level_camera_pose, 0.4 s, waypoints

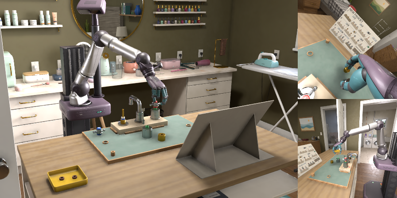R 55 486 1618, -1 100 1, 67 1 -74, 47, tips 15 15 124, 23 77 126, 7 77 126, -10 41 65, -21 39 59. Base. Camera 674, 0 28 96, 100 -1 0
R514622655499600501567501426047t500500500i500500500m500500500r500500500l500500500 B500500500

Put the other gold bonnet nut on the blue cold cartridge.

R517627632500600500600500499047r500499500
